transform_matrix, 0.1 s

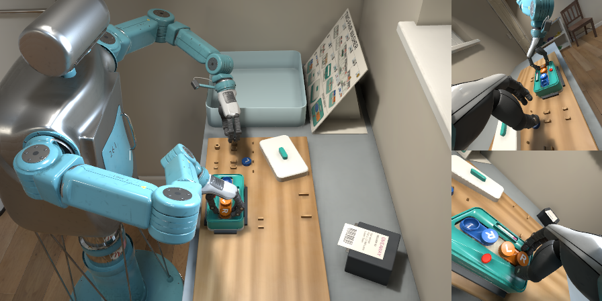R 421 -74 81, 0 0 -100, 100 -9 0, 34, tips 14 22 124, 24 71 125, 6 71 125. L 426 187 129, 0 -25 -97, -43 88 -22, 33, tips 15 -23 125, 24 -71 125, 6 -71 125. Base. Camera 513 -891 1067, -7 73 -68, 100 5 -5
right matrix: 0.087 0.996 0.004 0.421 0.996 -0.087 -0.005 -0.074 -0.004 0.004 -1.000 0.081; gripper: 0.034; thumb: 0.014 0.022 0.124; index: 0.024 0.071 0.125; middle: 0.006 0.071 0.125
left matrix: -0.904 -0.427 -0.002 0.426 -0.413 0.877 -0.245 0.187 0.107 -0.221 -0.969 0.129; gripper: 0.033; thumb: 0.015 -0.023 0.125; index: 0.024 -0.071 0.125; middle: 0.006 -0.071 0.125
base: 0.000 0.000 0.000

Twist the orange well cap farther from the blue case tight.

right matrix: -0.216 0.976 -0.003 0.421 0.976 0.216 0.000 -0.075 0.001 -0.003 -1.000 0.081; index: 0.024 0.072 0.125; middle: 0.006 0.070 0.125
left matrix: -0.904 -0.427 -0.002 0.426 -0.413 0.877 -0.245 0.187 0.106 -0.221 -0.970 0.129; index: 0.024 -0.071 0.126; middle: 0.007 -0.071 0.126
